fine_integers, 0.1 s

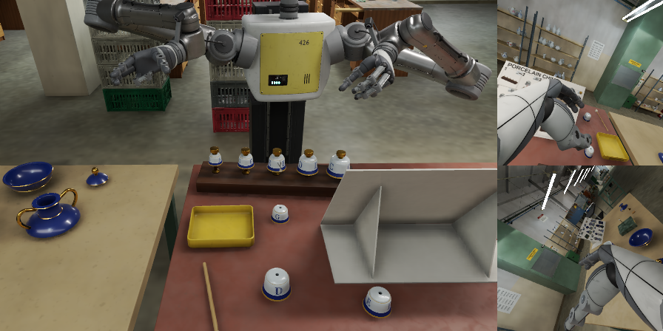R 503 -447 1226, 100 -3 -6, -4 -98 -18, 104, tips 9 -10 133, 26 112 135, 7 113 135, -11 44 71. L 532 63 1171, 22 -83 -51, -98 -18 -12, 54, tips 13 -16 134, 25 -86 136, 6 -85 135, -11 -43 72. Base. Camera 1397 -291 1505, -84 9 -53, 11 99 -1
50346,-44745,122593,-22006,2337,-20806,10370,875,-1006,13303,2582,11218,13495,653,11267,13535,-1053,4362,7132,53236,6314,117110,17421,-15616,11064,5360,1288,-1584,13401,2545,-8628,13575,636,-8499,13536,-1073,-4300,7164,0,0,0

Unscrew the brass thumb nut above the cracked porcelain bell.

50357,-44742,122585,-21989,2311,-20810,10370,876,-993,13308,2590,11223,13492,654,11266,13535,-1073,4385,7160,52489,3841,115416,17679,-17331,9797,5269,1288,-1484,13401,2545,-8568,13574,638,-8317,13535,-1075,-4299,7154,1,-12,5
